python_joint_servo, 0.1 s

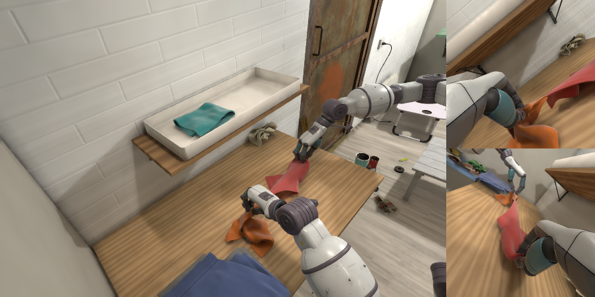R joints 86 67 -61 105 87 -44 -18, 741 -298 60, 13 9 -99, 67 73 15, 0, tips 22 54 151, 29 75 155, 6 73 155. L joints 72 29 -32 101 39 -59 5, 874 94 112, 36 -14 -92, -78 50 -38, 0, tips 20 -51 151, 26 -71 155, 6 -69 155. Torso joints 373. Base. Camera 689 638 844, 36 -71 -61, -92 -37 -11
right.servo_j([1.496, 1.169, -1.073, 1.831, 1.519, -0.762, -0.317])
right.gripper.move(0.000)
right.move_thumb(0.022, 0.054, 0.151)
right.move_index(0.029, 0.075, 0.155)
right.move_middle(0.006, 0.073, 0.155)
left.servo_j([1.251, 0.503, -0.552, 1.755, 0.673, -1.036, 0.087])
left.gripper.move(0.000)
left.move_thumb(0.020, -0.051, 0.151)
left.move_index(0.026, -0.071, 0.155)
left.move_middle(0.006, -0.069, 0.155)
torso.move(0.373)
base.move(0.000, 0.000, 0.000)

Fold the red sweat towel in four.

right.servo_j([1.495, 1.178, -1.074, 1.832, 1.512, -0.767, -0.312])
right.move_thumb(0.026, 0.078, 0.139)
right.move_index(0.029, 0.051, 0.146)
right.move_middle(0.007, 0.060, 0.149)
left.servo_j([1.254, 0.510, -0.547, 1.750, 0.676, -1.035, 0.080])
left.move_thumb(0.026, -0.080, 0.139)
left.move_index(0.029, -0.047, 0.145)
left.move_middle(0.006, -0.059, 0.149)
